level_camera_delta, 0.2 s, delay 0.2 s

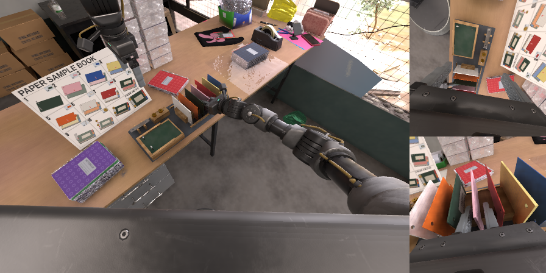R 3 596 581, -62 42 66, 73 0 68, 26. L -242 347 460, 0 100 0, -66 0 75, 110. Base. Camera 1428, 0 85 52, 100 0 0

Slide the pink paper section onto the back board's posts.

R496500504500500500474 L527518497500542500500
